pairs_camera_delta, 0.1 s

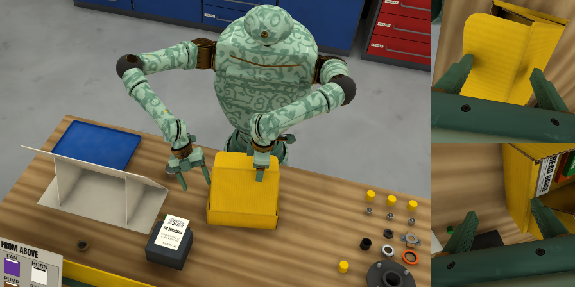R -65 138 1577, 33 86 39, 94 -26 -21, 75. L 140 73 1479, 0 58 82, -8 81 -57, 82. Base. Camera 1359, 1 -67 -75

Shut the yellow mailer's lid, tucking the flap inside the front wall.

R: position x=+3 y=+6 z=+9 rotation rx=-0.1 ry=+0.0 rz=+0.0 | L: position x=+0 y=+0 z=+0 rotation rx=-0.2 ry=+0.0 rz=-0.1 | base forward=+0 left=+0 turn_left=+0.0
